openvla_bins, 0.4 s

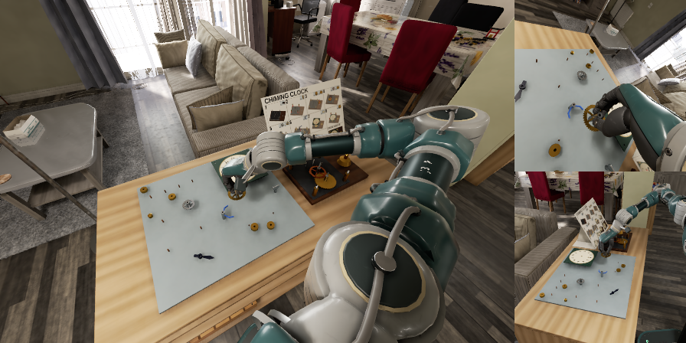R -64 57 623, 1 68 73, -86 -38 35, 4, tips 15 37 124, 24 56 125, 6 55 125, -10 42 57, -22 41 52. Base. Head -49 47. Camera 648, 0 -68 -73

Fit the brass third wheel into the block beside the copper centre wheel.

191 99 154 127 157 158 0 128 128 128 128 128 128 128 128 128 128 128 128 128 128 128 128 128 128 128 128
